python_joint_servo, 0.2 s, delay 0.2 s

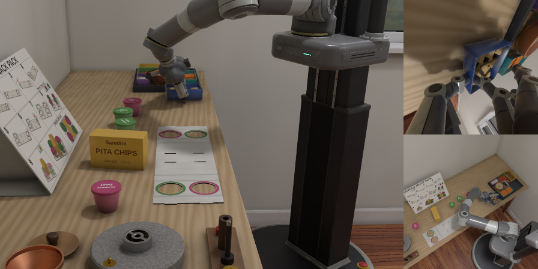R joints -17 83 -66 108 28 61 39, 319 -370 48, -57 -32 -75, -32 -76 57, 0, tips 0 -13 175, 30 98 175, 0 10 178, -30 108 170. Torso joints 887. Base. Camera 1252 1099 521, -53 -77 -35, -83 56 2
arm.servo_j([-0.289, 1.452, -1.152, 1.887, 0.488, 1.069, 0.678])
arm.gripper.move(0.000)
arm.move_thumb(0.000, -0.013, 0.175)
arm.move_index(0.030, 0.098, 0.175)
arm.move_middle(0.000, 0.010, 0.178)
arm.move_ring(-0.030, 0.108, 0.170)
torso.move(0.887)
base.move(0.000, 0.000, 0.000)

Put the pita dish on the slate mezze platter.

arm.servo_j([-0.335, 1.338, -1.245, 1.984, 0.412, 1.049, 0.593])
arm.move_thumb(0.000, 0.010, 0.163)
arm.move_index(0.030, 0.095, 0.176)
arm.move_middle(0.000, -0.025, 0.156)
arm.move_ring(-0.030, 0.105, 0.172)
torso.move(0.886)
